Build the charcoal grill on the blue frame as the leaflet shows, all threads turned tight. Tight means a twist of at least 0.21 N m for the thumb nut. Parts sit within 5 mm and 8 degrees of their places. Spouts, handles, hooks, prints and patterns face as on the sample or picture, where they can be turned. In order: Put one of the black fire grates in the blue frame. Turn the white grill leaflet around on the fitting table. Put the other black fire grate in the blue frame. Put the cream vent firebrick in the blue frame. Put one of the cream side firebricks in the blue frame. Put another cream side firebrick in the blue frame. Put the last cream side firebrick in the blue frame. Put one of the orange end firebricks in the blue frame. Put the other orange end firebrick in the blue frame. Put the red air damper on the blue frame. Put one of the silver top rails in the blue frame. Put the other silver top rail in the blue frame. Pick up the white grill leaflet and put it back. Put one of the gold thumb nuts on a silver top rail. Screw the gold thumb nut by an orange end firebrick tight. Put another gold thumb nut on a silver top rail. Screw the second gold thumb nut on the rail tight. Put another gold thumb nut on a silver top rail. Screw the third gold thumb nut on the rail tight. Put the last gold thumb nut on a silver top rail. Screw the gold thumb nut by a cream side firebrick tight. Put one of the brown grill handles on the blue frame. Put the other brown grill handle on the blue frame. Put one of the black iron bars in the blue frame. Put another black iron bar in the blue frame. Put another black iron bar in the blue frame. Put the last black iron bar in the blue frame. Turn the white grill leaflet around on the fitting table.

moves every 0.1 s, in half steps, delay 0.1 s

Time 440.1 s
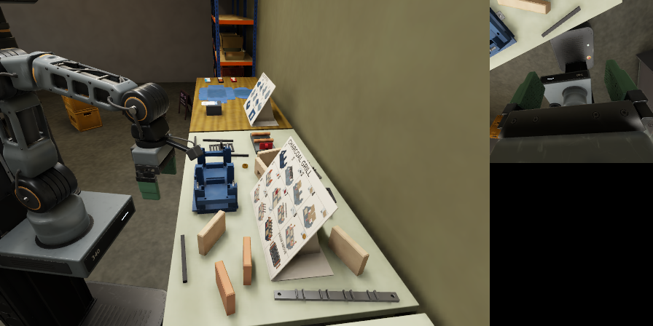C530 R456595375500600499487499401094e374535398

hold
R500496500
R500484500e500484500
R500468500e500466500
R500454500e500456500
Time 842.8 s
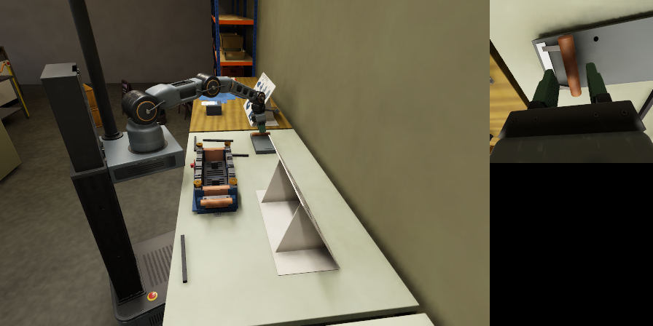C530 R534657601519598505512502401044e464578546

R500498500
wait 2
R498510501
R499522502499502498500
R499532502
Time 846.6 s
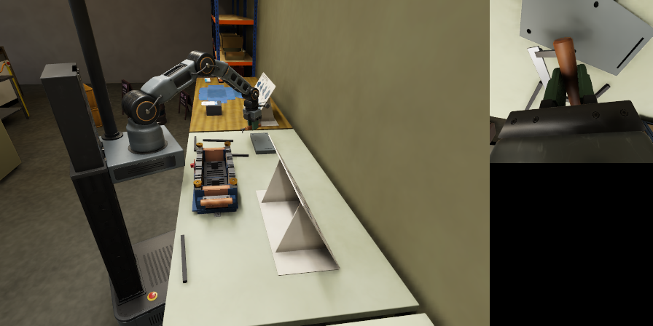C530 R520649589512599504569495427021e460554541

R474490475495462504500
R474492475495462504500
R474492475495462504500
R472492475497462503500
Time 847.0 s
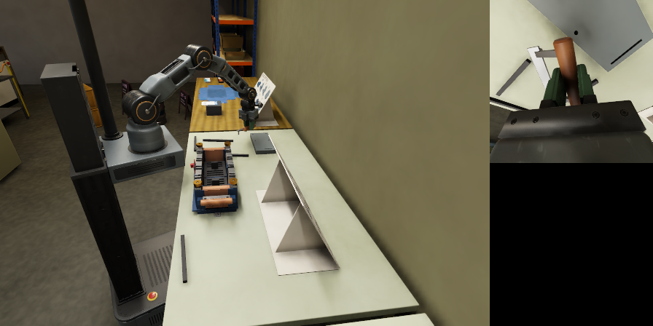C530 R515647583508600503586494450021e458547538

R471492473497462503500
R471494473497462505500
R474492475497462505500
R474492475497462505500
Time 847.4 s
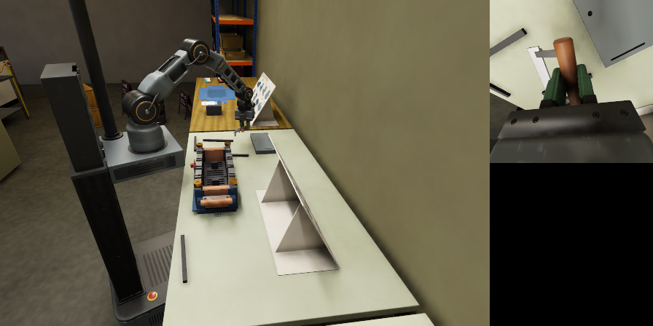C530 R509646578505600502596496473021e455542535

R474494475497462503500
R474494475497462503500
R473492473499462504500
R473492473499462504500
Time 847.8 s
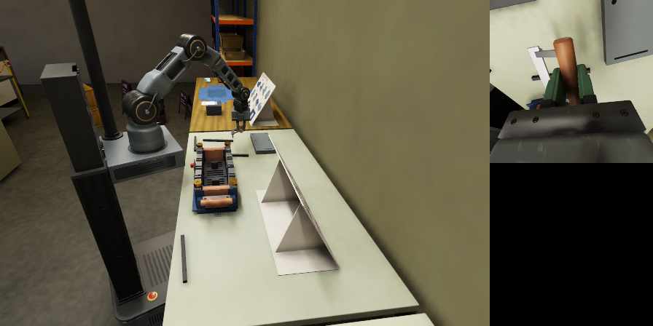C530 R503644572501600501600499505021e453537533

R473494473499462504500
R474494475499462504500
R474494475499462504500
R472494475500462506500
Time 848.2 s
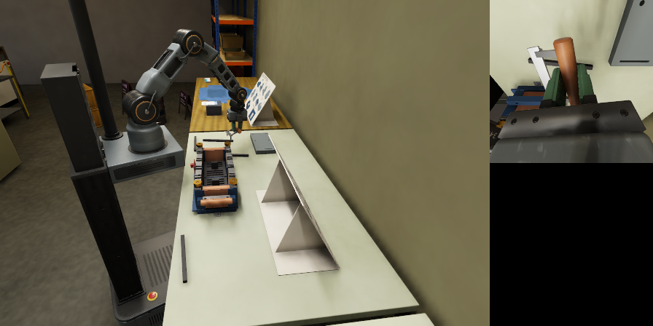C530 R497643567498600501595502532021e451533530

R472494475500462506500
R474494475501462504500
R474494475501462504500
R473496473502462506500
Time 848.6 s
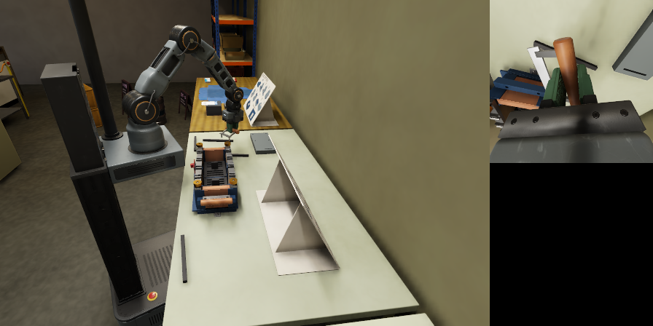C530 R491642561494600500582505558021e448529527

R473496473502462506500
R473494473502462506500
R474494475504462505500
R472496475504462505500
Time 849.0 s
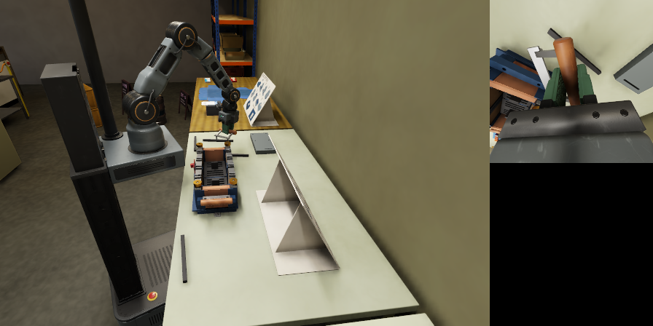C530 R486641556490599499562507578021e446526524

R472496475504462505500
R474496475504462505500
R474496475504462505500
R473498473504462505500
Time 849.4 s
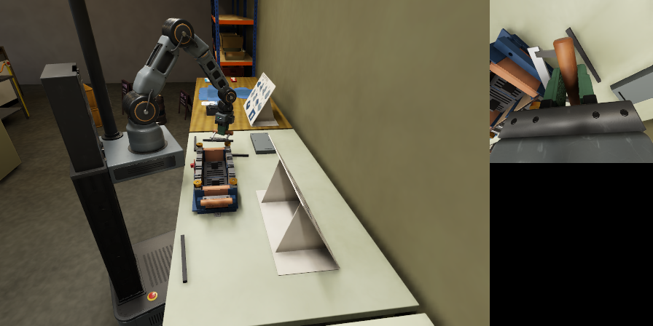C530 R480640550486599499537506593021e443523521

R473498473504462505500
R474500475506462505500
R474502476506464507500
R476504476506468505500
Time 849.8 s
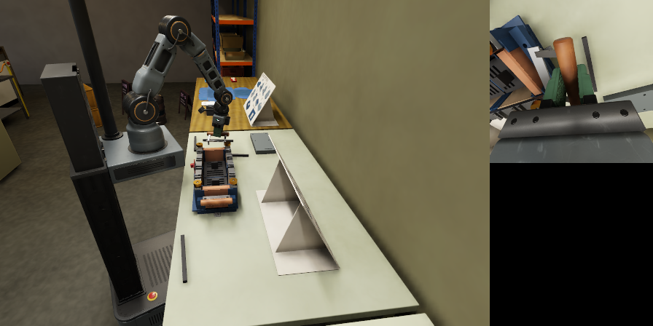C530 R474640545483599498510503599021e441521519

R479506477504470505500
R483508484503478503500
R489508491502486501500
R494506495501492502500
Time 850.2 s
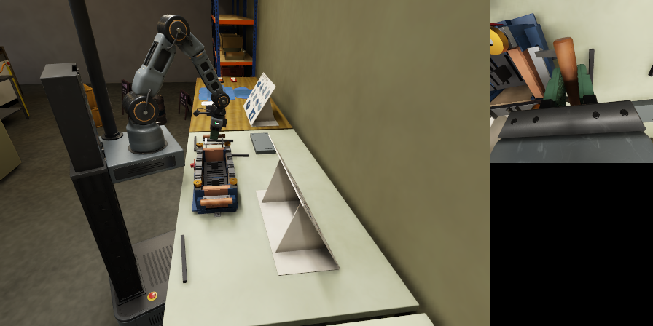C530 R470642541480598498491500600021e441520517

hold
R500500500500500500500
hold
hold
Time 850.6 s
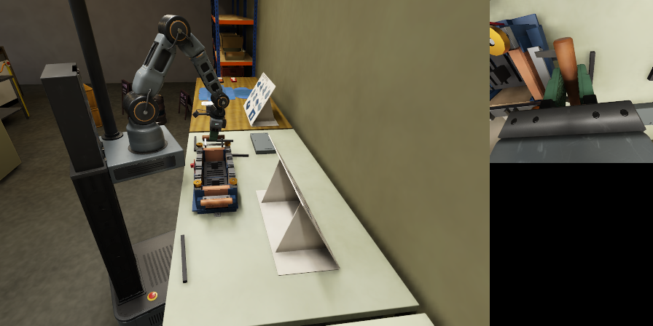C530 R469642540480598497488500599021e441521517

hold
R501502498
R502504493
R501506489499500498500
R500508492
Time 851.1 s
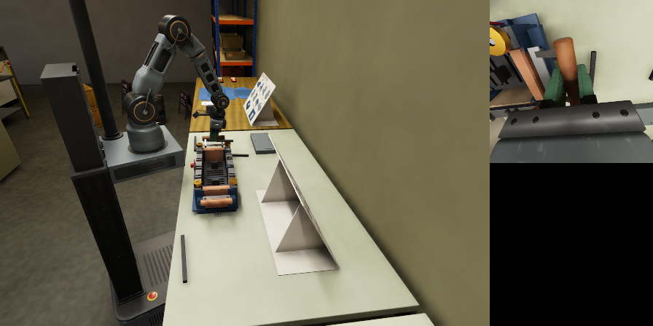C530 R469643539480598498488500599021e441521517

R499510496
R499510498
R501510498
R500510500
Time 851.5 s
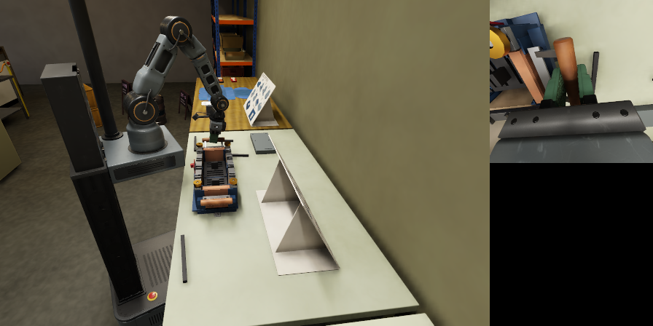C530 R469645539481598497488500599021e442521518

R500510500
R500512500
R500512500
R500510500
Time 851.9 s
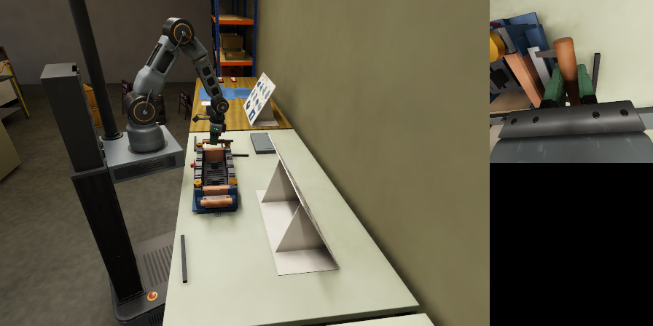C530 R469648538481598497488500599021e444523519

R500510500
R500510500
R502510499
R502506499
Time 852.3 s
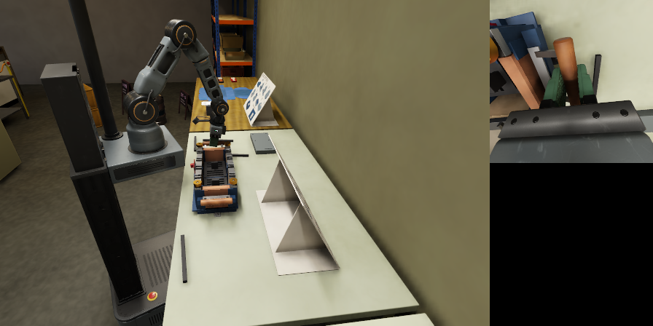C530 R469650538481598497488500599021e446524520

R500502500
hold
hold
R500500500502500499513
hold
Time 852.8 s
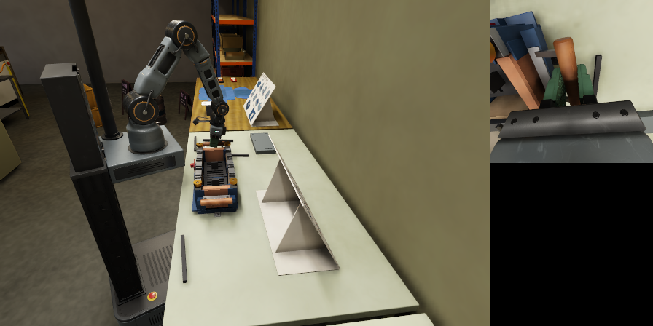C530 R469651538481598497488500599021e446525520

hold
hold
hold
R500500500
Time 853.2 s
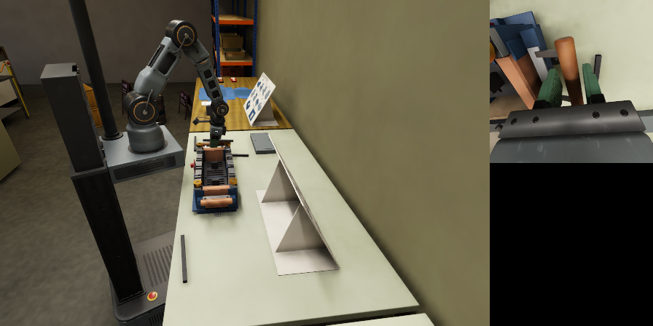C530 R469651538481598498488500599034e446525520

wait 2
R500486500
R500470500
R497460505498504501500
R493462511498510499500
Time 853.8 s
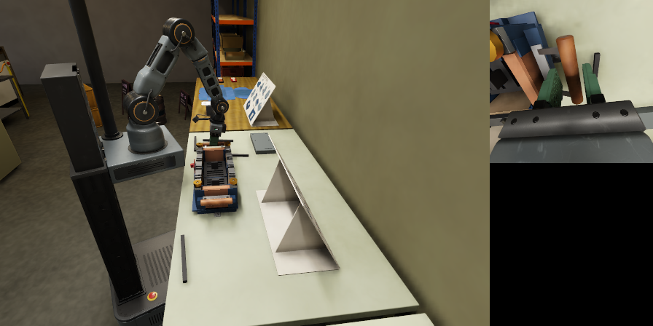C530 R469646539481598498489500599034e444523519

R487472521497518497500
R481484527497524497500
R477494534495530497500
R474502539494534495500
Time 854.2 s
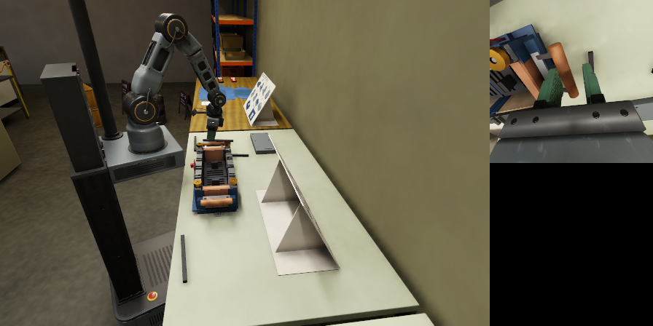C530 R467641542483598498500502600034e438519518

R475506541494536495500
R475508541494538495500
R475510541496538495500
R472512540496536495500
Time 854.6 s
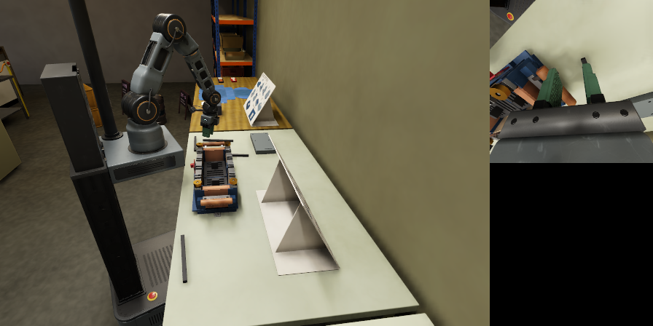C530 R461643552486599498530506595034e436520522

R472512540496536495500
R475512541496538495500
R475514541496538495500
R474516539497538497500
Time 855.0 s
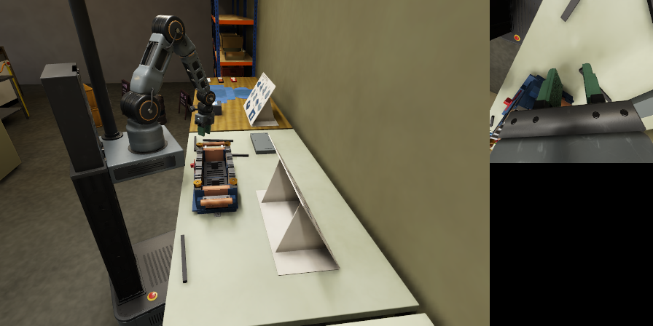C530 R455645561490599498555507583034e433521528

R474516539499536496500
R474516539498536494500
R475516541498538494500
R475518541499538496500
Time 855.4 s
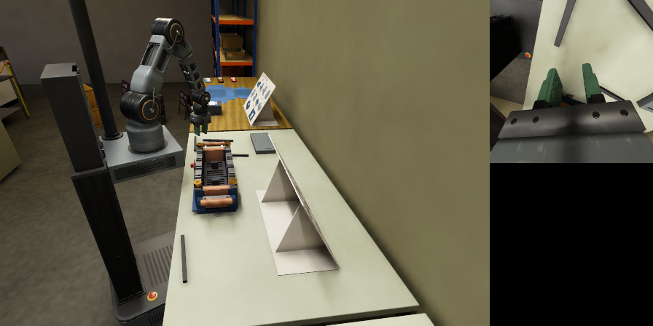C530 R449649569493600499575506566034e431524534

R474520539499538496500
R472522540499536496500
R473526542499536496500
R475528541499536496500
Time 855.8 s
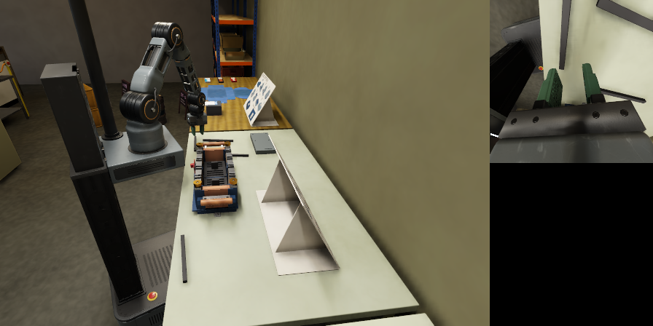C530 R444653577496600499589504546034e428528541

R477532534499534496500
R480532529501530496500
R486532523501522498500
R490530516501514498500
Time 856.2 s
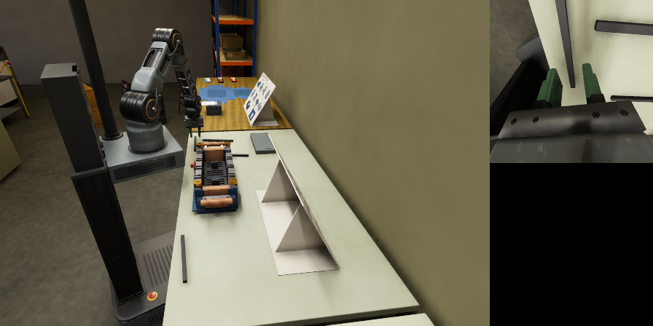C530 R439660585499600499598501520034e426533548

R495526510499508498500
R497520505500506500500
R499510502
hold
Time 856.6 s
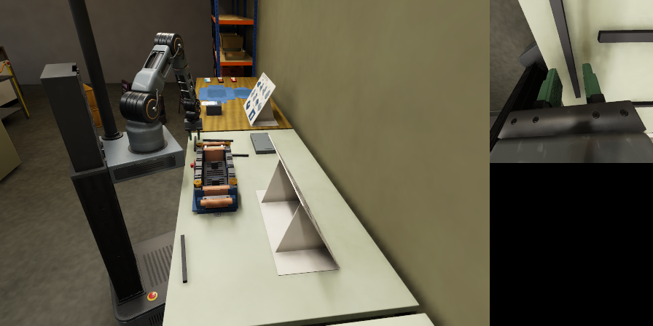C530 R438666587500600499599500514034e425538553

hold
hold
R501510498
R501522498500498500500
R501530498
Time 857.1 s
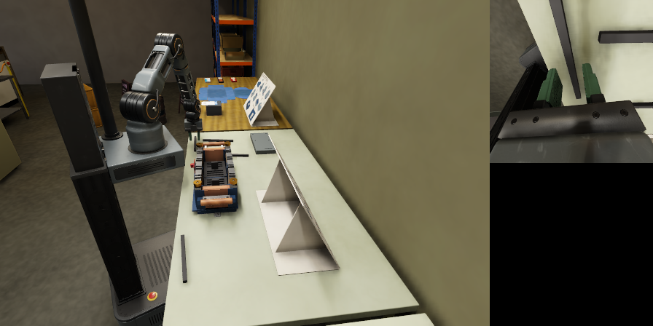C530 R438666587500600499599500514034e426539553

R500530500
R500526500
R500518500
R500510500
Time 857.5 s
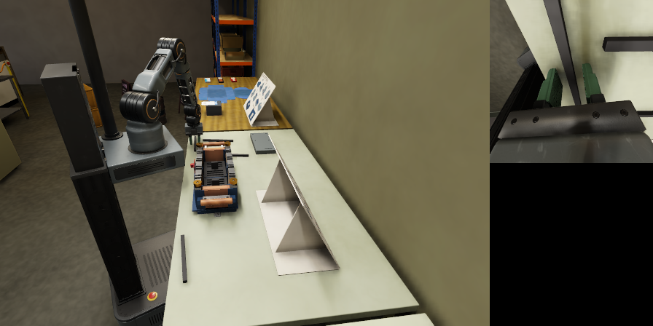C530 R438672587500600499599500515034e427543556

hold
hold
R500500500500500500466
hold
hold
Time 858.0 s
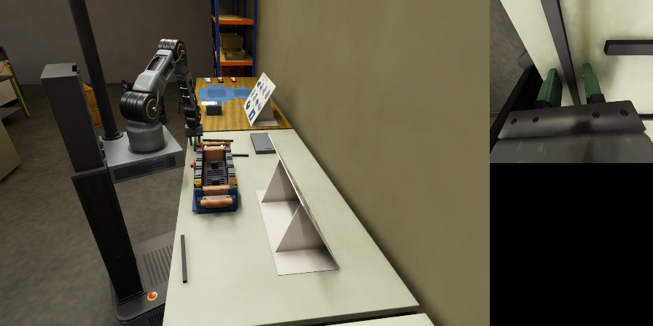C530 R438674587500600499599500515034e427544557

hold
hold
hold
hold
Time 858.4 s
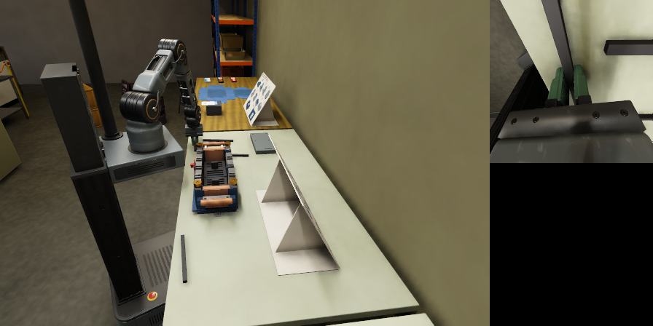C530 R438674587500600499599500515012e427544557

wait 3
R501484498
R501468496500502500500
R505448488502508499500
R510432478500514500500
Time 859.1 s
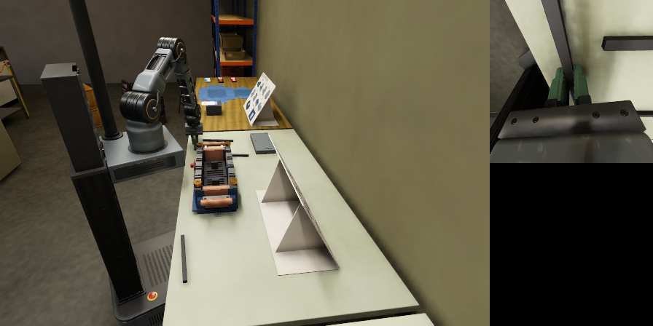C530 R438671587500600499599500515012e427542555

R519426461500522500500
R524430447500530500500
R527440438500536500500
R528448435498538501500
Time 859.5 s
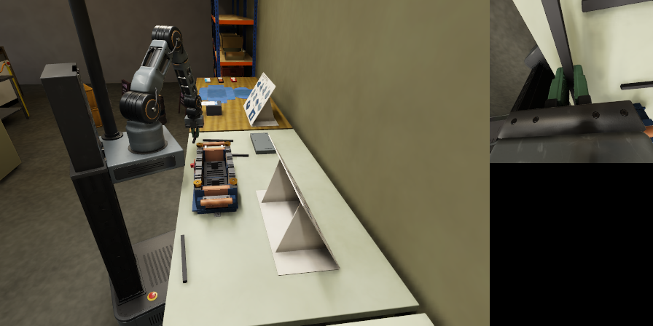C530 R441656579500600500600500499012e426529544

R530456434498538501500
R530460434499538498500
R528464435499538498500
R528468435500536500500
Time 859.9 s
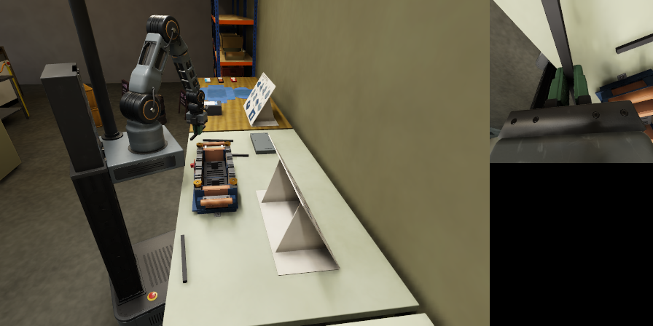C530 R448646565500600500596500471012e427520531

R530470434500536500500
R530470434500538500500
R529472437498538501500
R529474437498538501500
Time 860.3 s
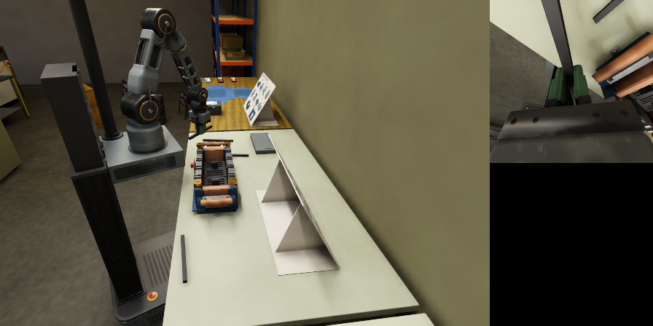C530 R453640553500600500586500449012e426515519

R531476436499538498500
R530476434499538498500
R530478434498536501500
R531480436498536501500
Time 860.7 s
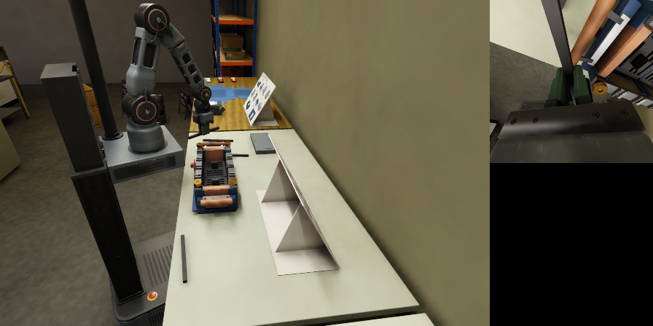C530 R460634537500600500566500425012e424512509

R530482434500538500500
R530484434500538500500
R528490435500538500500
R529496437498536499500
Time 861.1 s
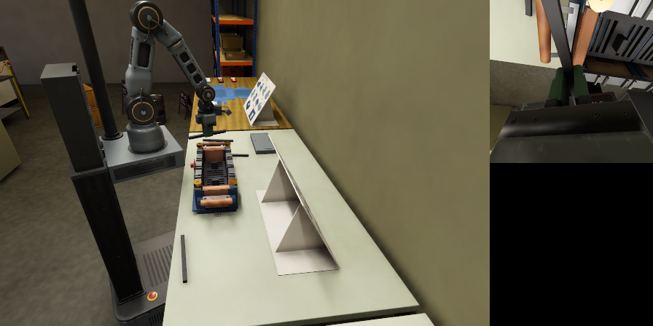C530 R466630523500600500543500410012e422510502

R528506441498534499500
R527514450500530500500
R520522463500522500500
R513526475500514500500
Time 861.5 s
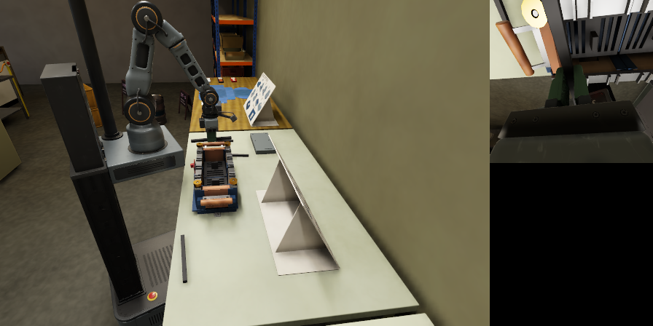C530 R472631511500600500519500402012e425511499

R507526488
R505520494499502498500
R501512498
R500502500500502500500
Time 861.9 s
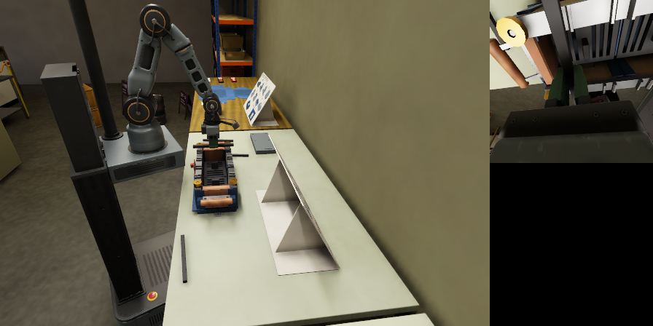C530 R474637507500600500512500401012e431513499

hold
hold
R501508502498498501500
R501516502
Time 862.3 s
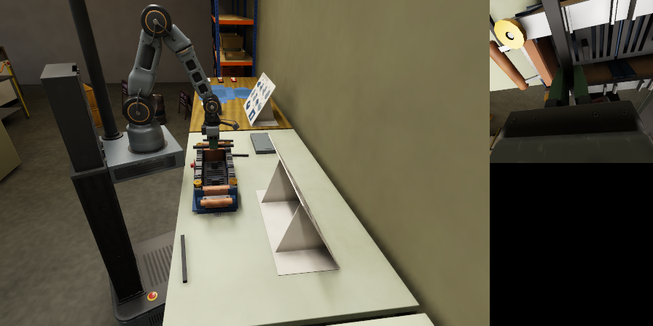C530 R474637507500600500511500401012e432513499

R501518502499500502500
R500514500
R500514500
R500512500
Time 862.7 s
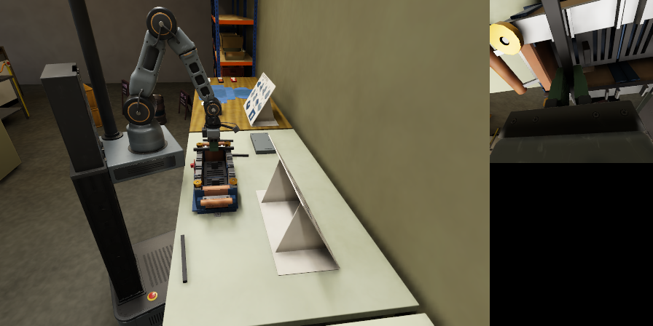C530 R474641508499600499512499401012e436515501

hold
hold
hold
R500500500500500500512
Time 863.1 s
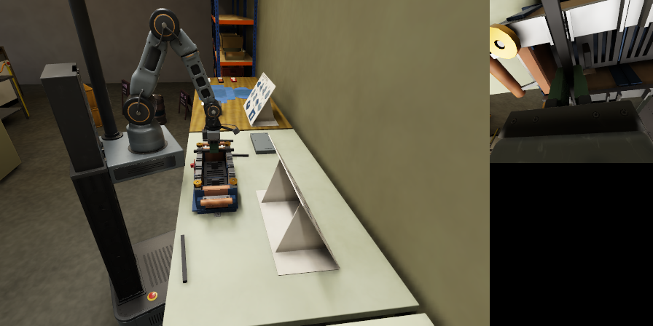C530 R474643507499600499512499401012e438515501

hold
hold
hold
hold
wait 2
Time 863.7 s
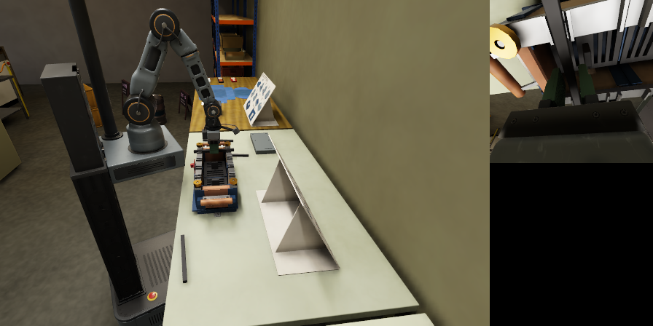C530 R474642507499600499512499401024e438515501

hold
R500486500500500500511
R501472502
R504462513501500504500
R511460530500502508500
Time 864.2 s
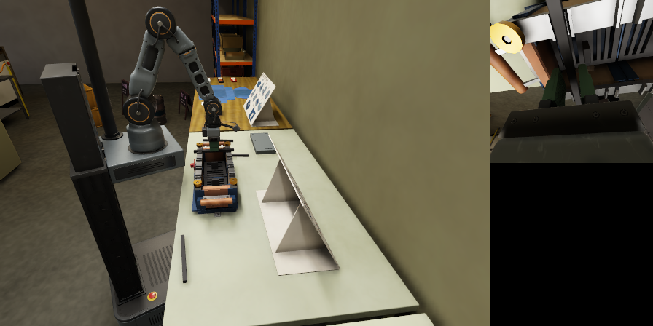C530 R474639508499600499512499401024e435514500

R523466556500504513500
R531474576499506519500
R535486590499508523500
R540494597499508525500
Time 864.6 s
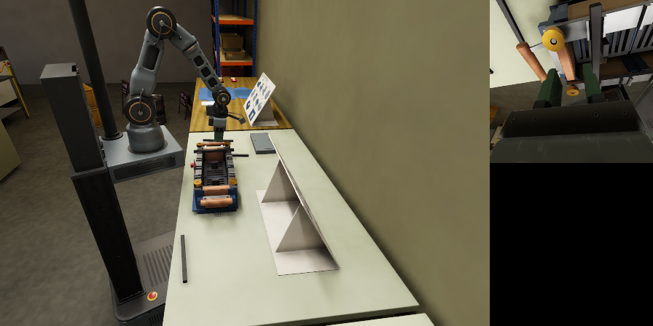C530 R479632521488599499508500400035e434514504

R538506597501508525500
R536518592501508523500
R531532576499506519500
R527548563501504516500
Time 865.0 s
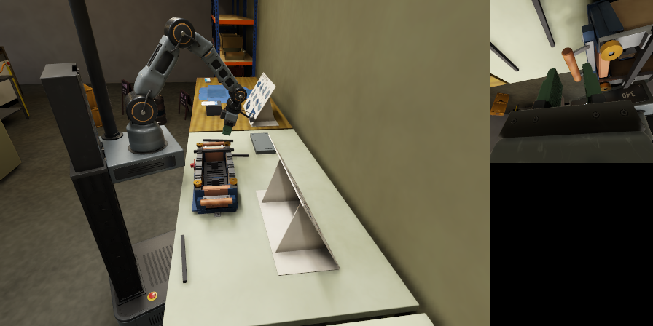C530 R487634540471596499503500400035e446523514

R522568552500504513500
R517582543499504511500
R511588530500504506500
R507584517501502504500
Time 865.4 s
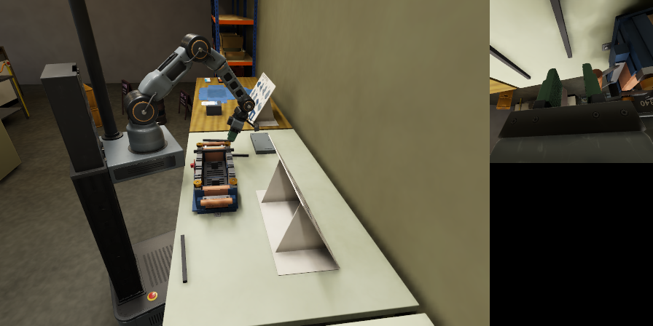C530 R491649551462592499500499400035e458536523

R504566507
R502548501
R500532500
R500522500
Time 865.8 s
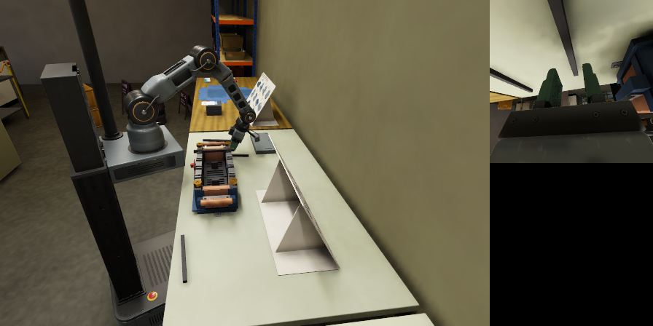C530 R491662552461592499500499400035e465547527

R502512499
hold
R500500500
hold
R500502500
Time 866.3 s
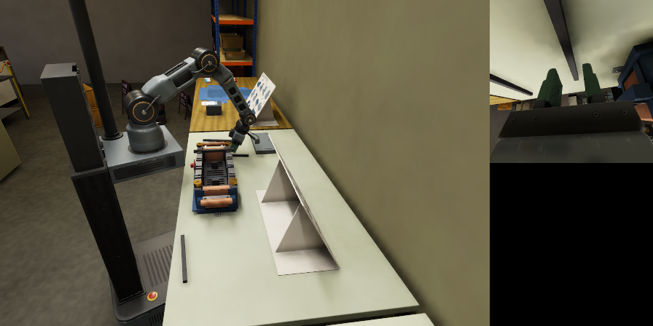C530 R492664552461592500500499400035e466549528

R500510500
R500520500
R500528500
R500530500
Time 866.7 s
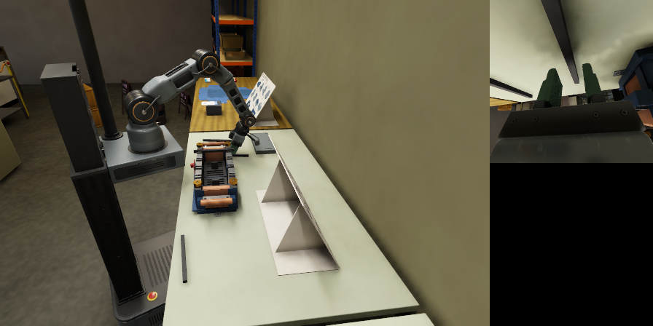C530 R491667553461592500500499400035e467551528

R500526500
R500518500
R500510500
hold
